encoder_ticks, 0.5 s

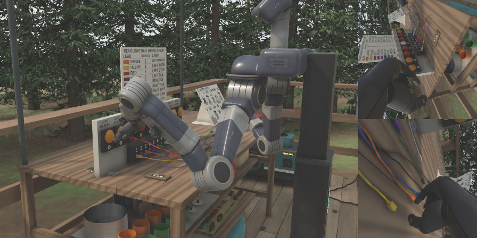R joints 67 18 -25 95 -2 -63 -37, 401 -588 77, -14 -57 -81, 97 -24 0, 12, tips 15 28 124, 15 67 125, 6 43 74, -10 40 66, -21 39 59. L joints 83 53 -30 91 95 -110 -108, 401 440 286, 71 0 -71, 1 100 0, 13, tips 15 -27 124, 15 -67 126, 6 -44 74, -10 -41 66, -21 -39 59. Torso joints 647. Base. Camera -228 1265 556, 45 -87 -20, -89 -46 0
2807,2257,1759,3126,2021,1335,1626,12,15,28,124,15,67,125,6,43,74,-10,40,66,-21,39,59,2989,2648,1708,3086,3131,792,816,13,15,-27,124,15,-67,126,6,-44,74,-10,-41,66,-21,-39,59,647,0,0,2048

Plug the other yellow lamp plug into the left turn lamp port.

2783,2194,1738,3102,1868,1449,1678,13,15,27,124,15,67,125,6,44,74,-10,40,66,-21,39,60,2989,2648,1708,3086,3131,792,816,13,15,-27,124,15,-67,126,6,-44,74,-10,-41,65,-21,-38,59,647,0,0,2048
